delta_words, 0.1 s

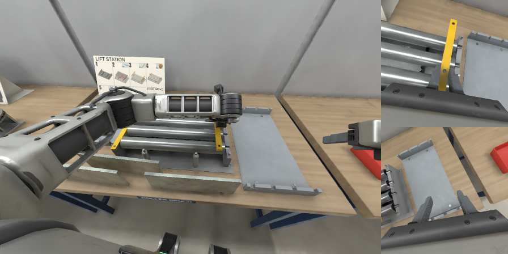R 407 271 204, 15 84 53, 96 0 -27, 60. L 114 371 403, 4 79 61, 100 0 -8, 20. Base. Head 11 46. Camera 502, 0 72 70, 100 0 0

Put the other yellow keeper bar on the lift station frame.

R right 0 tipaway 0 L right 38 down 6 near 3 tipaway 0 close 20 B500500500
